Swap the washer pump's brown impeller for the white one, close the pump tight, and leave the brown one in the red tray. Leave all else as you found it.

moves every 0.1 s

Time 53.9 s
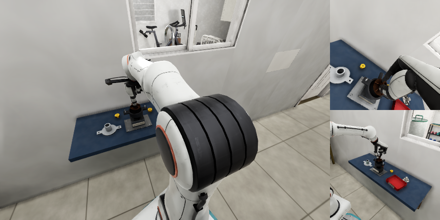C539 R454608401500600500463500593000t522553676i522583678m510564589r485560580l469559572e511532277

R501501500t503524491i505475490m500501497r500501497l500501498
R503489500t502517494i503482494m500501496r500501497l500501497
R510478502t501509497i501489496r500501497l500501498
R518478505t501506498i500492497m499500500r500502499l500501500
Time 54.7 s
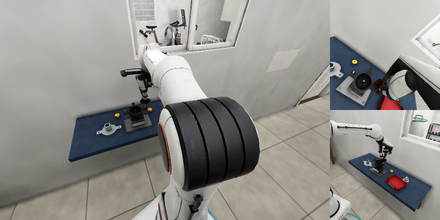C539 R471602407500600500463500593002t521551676i522585678m509565587r486562578l468560571e511532277

R545519514t502510497i502489497
R544522513t502511497i502488497m500500501
R542525513t501512496i501487496
R541527513501500499500t502514496i502486495
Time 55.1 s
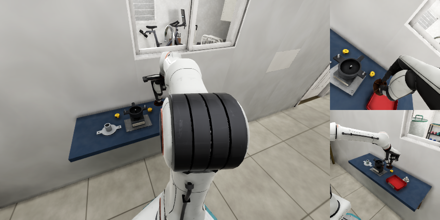C539 R491611413501600501463499593001t522552676i523584678m509564588r485561579l468560572e511532282

R539529512
R537530511
R534533510501501499500
R530535509
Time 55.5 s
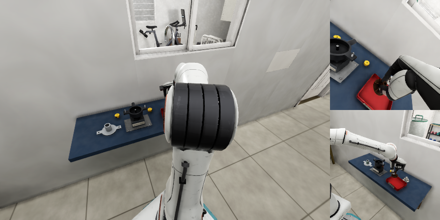C539 R507625419501600502463499593001t522552676i523584678m509565588r485561579l468560572e512533290

R521535506
R512532503501500499500
R504523500
R500515499
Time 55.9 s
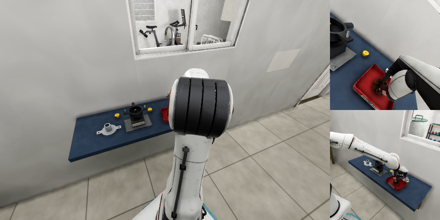C539 R514639421501600502463498593001t522552676i523584678m509565588r485561579l468560572e514534297

R499507499501500499500
Rt501509497i500491497
Rt501505499i500495499
Rm500499501r500500501l501500501
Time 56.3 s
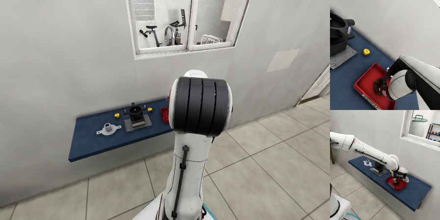C539 R514641421502600503463498593002t522551676i522584678m509565588r485561579l468560572e514534297

hold
Rm500500502
hold
R499499500
hold
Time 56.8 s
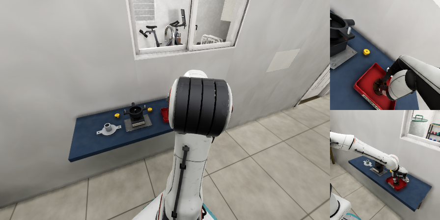C539 R513641421502600503463498593002t522551677i522585678m509564590r485561580l469560573e514534297

hold
R500499499
hold
Rt500503499i500497499
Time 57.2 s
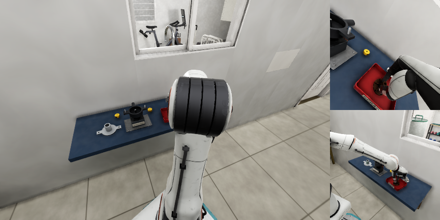C539 R513641421502600503463498593002t522551677i522585678m509564590r485561580l469560573e514534297

R500498499t499500500i500499500l500500501
R500497499t500499500i500501500l500500501
Rt500498500i500502500l501500500
R500498500t501498500i500502500l500500499
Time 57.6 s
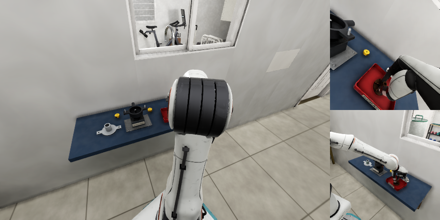C539 R513640421502600503463498593004t522549677i522586678m509564590r485561580l468560573e514534297

Rt500497500i499503500
Rt500493500i499505500m500498504r500499502l501498503
Rm500499505r500497508l501498504
Rm500496507r500498506l502497508
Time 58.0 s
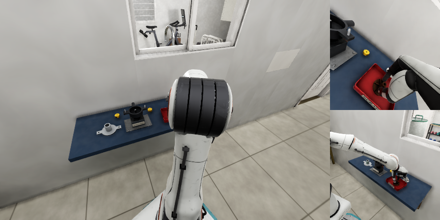C539 R513640421502600503463498593012t522543677i522591678m509563594r485559583l469558575e514534297

R500498499m500496507r501496506l501499504
R500491499t500499500m500498506r501498505
R500483499l500500502
R500479499m500501503r500500503
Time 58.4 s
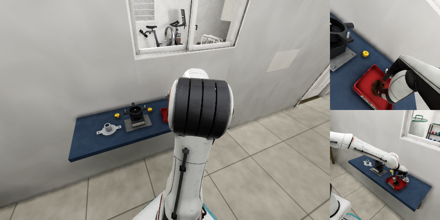C539 R513636421502600503463498593013t522542677i522592678m509559601r486556591l469556580e514534295

R500481499r499500502l500500502
R500488500m499501502r499501502l501500502
Rm499501502l501500502
Rm500501502l501500502
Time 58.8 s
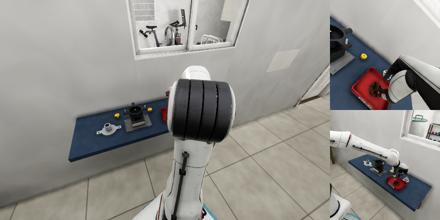C539 R513631421502600503463498593013t522542677i522592678m509560603r486557593l470556583e514534294

Rm500502502l500499502
hold
Rt499494502i500508502m499501507
Rt499477503i501523503m498506530
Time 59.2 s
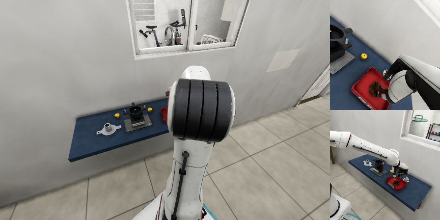C539 R513631421502600503463498593017t521540677i522594679m509562607r486557594l469555585e514534294

Rt500459501i505541501m497537560l501500500
Rt501454497i510541498m499571561
Rt501467496i509530496m502570537
Rt500483497i507515497m503546511
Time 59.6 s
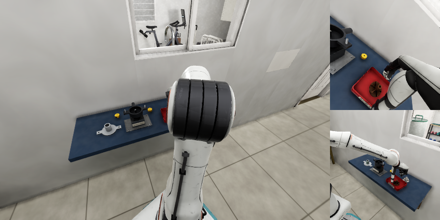C539 R513631421502600503463498593123t522490677i531643679m507627678r486557594l470555585e514534294

Ri503506498m502523500
hold
Rt500506501i500498501m500499499
R500498502500502500500t500512501i500494500m500490500
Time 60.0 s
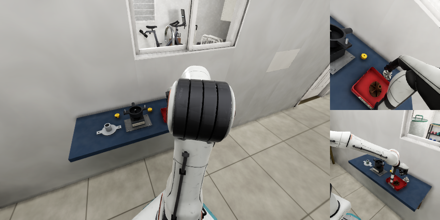C539 R513631421502600503463498593136t521487676i534646678m509648678r486557594l470555585e514534294

R500497506500505500500t500515501i500490500m500488500
R499496510500509500500t500512500i500490499m500488500
R499495513500512500500t500512500i500490500m500488500
R499493515500515501500t500513500i500488500m500488500
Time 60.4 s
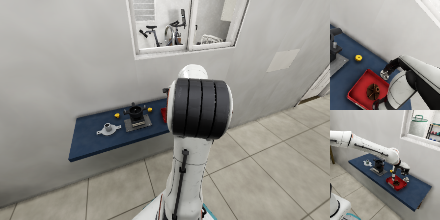C539 R513630425502600502475499597106t522504677i533632678m509631678r486557594l470555585e513534295

R499494514500516501500t500513500i500487500m500488500
R498495513501517500500t500511500i500489500m500488500
R498495513501517500500t500510500i500488500m500488500
R498495513501517500500t500509500i500488500m500488500
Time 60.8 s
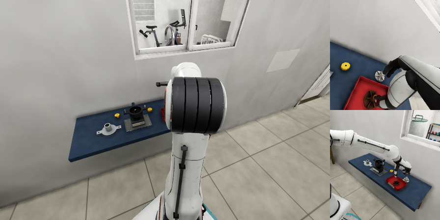C539 R513628431501600501501499600075t522519677i533616678m509615678r486557594l470555585e512535298

R499496512500517500500t500509500i500488500m500488500
R499497512500517500500t500509500i500488500m500488500
R499497512500518499500t500509500i500488500m500488500
R499497512500518499500t500509500i500488500m500488500
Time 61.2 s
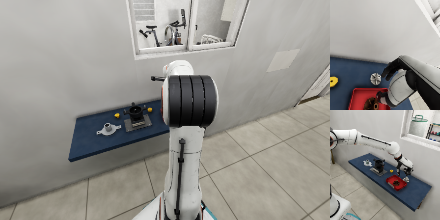C539 R513627437501600500528500596048t522531677i533600678m509600678r486557594l470555585e510536304

R499497512501517500500t500510500i500495500m500495500
R499498513501517500500t500499500
R499499514500517500500t500507498i500495499m500495498r500500499l500500499
R499501514500517500500t500501500i500498500m500498500r501500500l501500500
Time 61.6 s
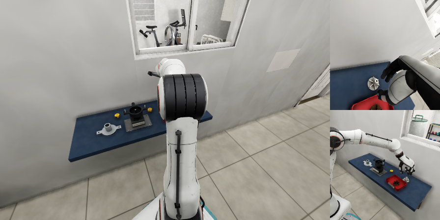C539 R512626443500600500552499585035t522537676i533594678m509593678r486557593l470555584e508539311

R499503514500517500500t500504500i500498500
R499506512500516500500t500501500i500499500m500499500
R499509509500512500500t501513497i499493498m500494498r499501497l500501497
R500510505500508500500t500501500i500499500m500499500r499500500l499500500
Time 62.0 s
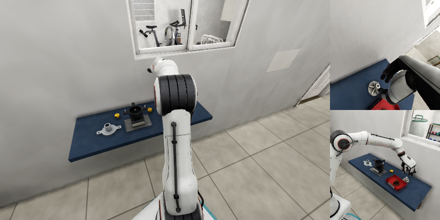C539 R512629449500600500571500570025t522543676i533589677m509589677r486557593l470556584e505544321

R500509501500504500500t500506499i500498499m500498499r499500498l500500499
R500506499t499494502i501504501m500504501r500500502l500500502
Rl501500501
hold
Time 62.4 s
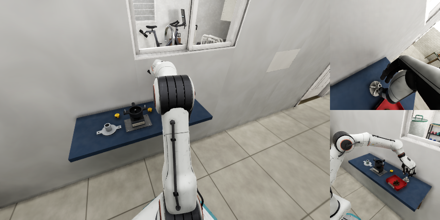C539 R512632449500600500574500568027t521543676i534591678m509591677r486557593l470556584e505545323

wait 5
R501499498
hold
hold
hold
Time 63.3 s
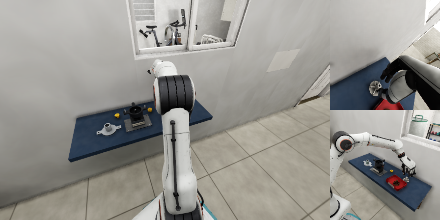C539 R512632449500600500573500568029t521541677i534591678m509591678r486557594l470556584e505545322

R501504500
R502510501
R502515501
R501516500
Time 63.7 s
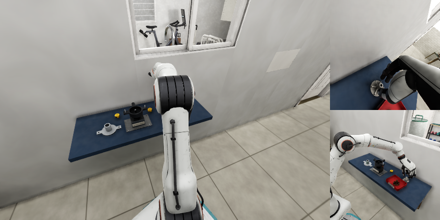C539 R513637450500600500573500568029t521541677i534591678m509591678r486557594l470556584e505546324

R500515499
R500511499
R500505499
hold
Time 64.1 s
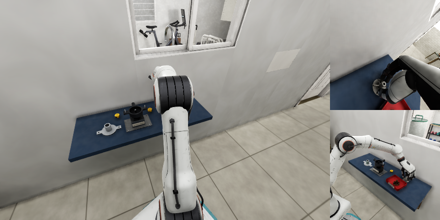C539 R513642450500600500573500568029t521541677i534591678m509591678r486557594l470556584e505547325

hold
Rt500504500i500498500m500498500
Rt500510500i500492500m500492500
Rt500505500i500494500m500496500
Rt501510498i499496499m500496499r500500498l500500499
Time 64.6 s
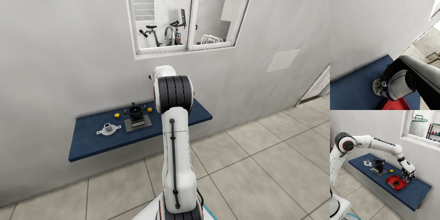C539 R513642450500600500573500568016t521548677i534585678m509586678r486557594l470556584e505547325

Rt500502500i500498500m500498500r500499500l500500501
Rt500503500i500496500m500496500l500500501
Rt499501501r500500501
Rt500501500i500498500m500499500
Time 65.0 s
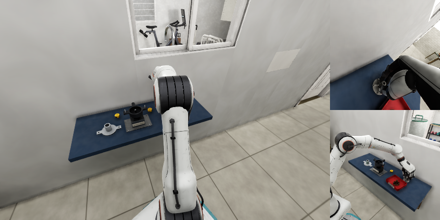C539 R513641450500600500573500568010t521551677i534582678m509583678r486557594l470556585e505547325

Rt501514495i499495498m500495497r500501498l501500497
Rt503526490i498490496m499490495r500500496
R500498499i498489495m499489495r500500496l501501496
R500492499r500500496l501501496
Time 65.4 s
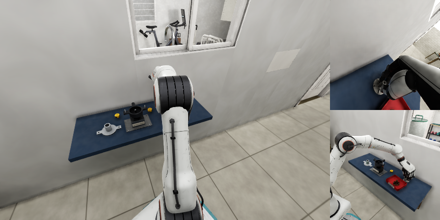C539 R513641450500600500573500568005t521556675i534581677m509582677r486557590l470556581e505547325

R500483499500499500500t503521492i497489496r500500496
R499470498500496500500r500500496l501501497
R499460497500493500500r500501496l500501497
R497452496500490500500
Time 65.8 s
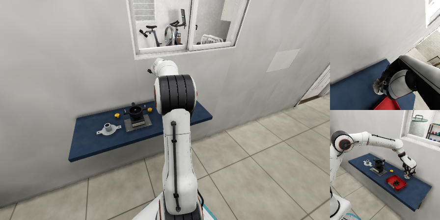C539 R512627449500600500568500573005t521556675i533582677m508582677r486558585l470558577e506544321

R495448494500488500500r500501496l500501497
R492447492500486500500
R489449490500485500500t503520493r499501497l500501497
R485451486499484500500
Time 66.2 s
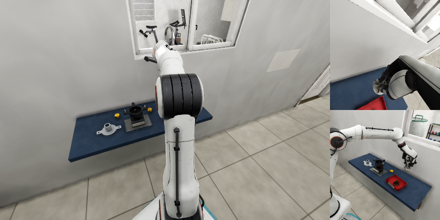C539 R508605446501600500550500587005t521555675i533581677m508582677r486558581l469559574e507540313

R481454482499483500500r499502498l500501498
R476462479500483501500
R471467476500483501500t503519493r500502499
R468475472500483500500m500491496r500502499
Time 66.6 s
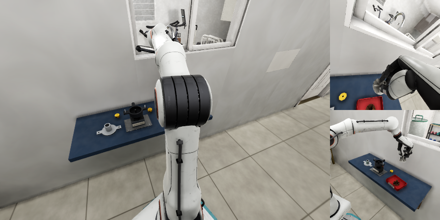C539 R496589436501600500526499597005t521555676i533581677m508582677r486560580l469560572e507536302

R465484470499483500500
R463494468499483501500
R462501467499482501500
R461507467499482501500
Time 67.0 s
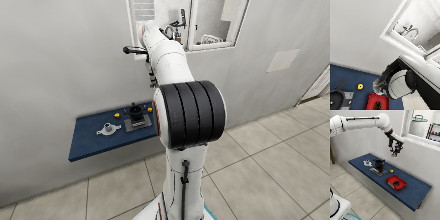C539 R480586423501600501499499600005t521555676i533581677m509582677r486561579l469560572e508533290

R461513467499483501500
R461519468499484501500
R464522470499486501500
R465527471499487501500
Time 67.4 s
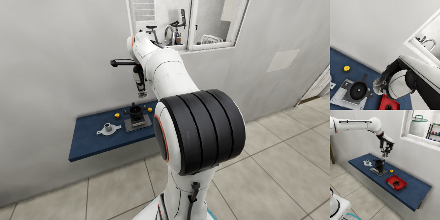C539 R464595409502600501476500597005t521555676i533581677m509582677r486561579l469560572e510532281

R468530473499488502500t503518493i498490496
R475531478499491502500
R484528485499494501500
R492522493
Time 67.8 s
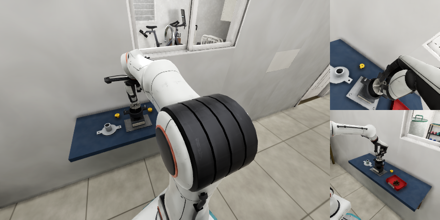C539 R454607401501600500463500593005t521555675i533581677m509582677r486561579l469560572e511532277

R498515498t504520493i498489497m499490496
R500508499500500501500
hold
hold
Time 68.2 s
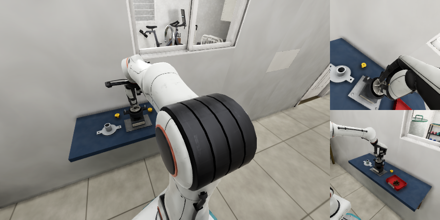C539 R453610401501600500463500593005t521555675i533581678m508581677r486561579l469560572e511532278

R501499500t503518493i498490496m500492496
Rt503517494m500492497
Rt503516495i498491497
Rm500493497
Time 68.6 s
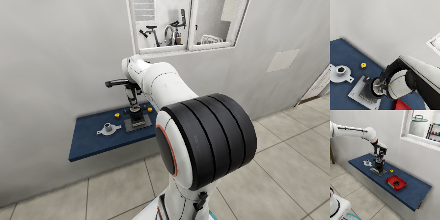C539 R453610401500600500463500593005t521555676i533581678m508582677r486561579l469560572e511532278

R501500501
Rt502515495
Rt502514495i499492497
Rt502513495m500494497
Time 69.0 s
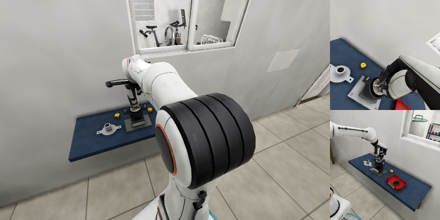C539 R454611401500600500463500593005t521555676i534581678m509582677r486561579l469560572e511532278

Rt502513496i499493497
R501501498501500501500t502513496
R502503496504500504500t503514495i498493497
R502506497504500504500t503516495i498492497m500493497
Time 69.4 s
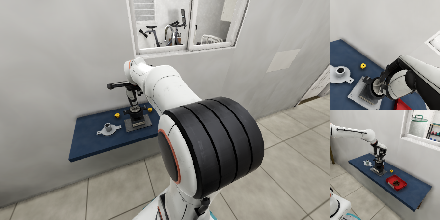C539 R454612400497600503463496593005t521555676i534581677m509582677r486561579l469560572e512532276

R501509498502500502500
R500511499t503517494i498491497m499492497
R501513499
R501518499
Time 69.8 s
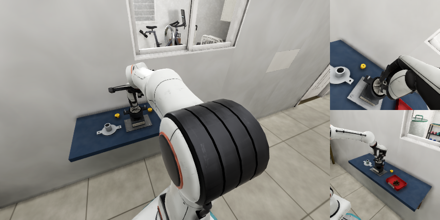C539 R454614401496600506463493593004t522556675i534581677m508581677r486561579l469560572e512532275

R501523499t502517494i498492497
R500527499t502519493i498491497m500492496
R501526500i498489497m500492497
R502528500t501522492i498489496m500491496
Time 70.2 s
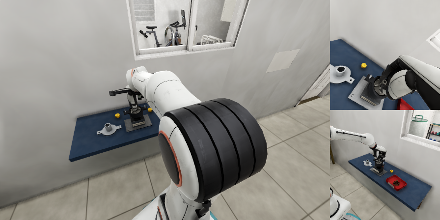C539 R453617401495600507464492593004t523556675i534582678m508581676r486561579l469560572e512532276

R502533500t502523491i497488496
R501530500
hold
Rt502523491i497488496m500490496
Rt502524491
Rm500489495
R500523500i497487495
R499526500
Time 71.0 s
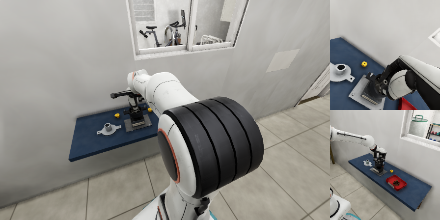C539 R454620401495600506464493593003t522556675i534581677m508581676r486561579l469560572e511532277

R499529500
R499532500
R499533500499500498500
hold
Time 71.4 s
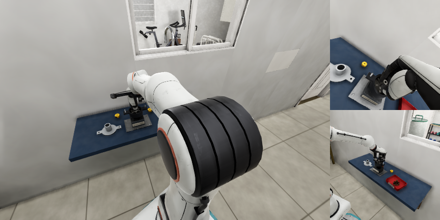C539 R453620402495600507464492593003t522556675i533581677m508581676r486561579l469560572e511532277

Rt502525490
hold
hold
R500528500t501513496i499493498m500494498
R500523500t500500501i500500501m500500501
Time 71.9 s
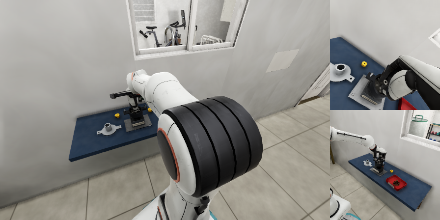C539 R453620401496600506464493593004t522556674i534581677m508581676r486561579l469560572e511532277

R500516499t500499500i500501500m500501500
R500510499t500498500i500502500m500502500
R500504500t500497500i500502499m500502500
R500500500t500496501i500502500m500503501
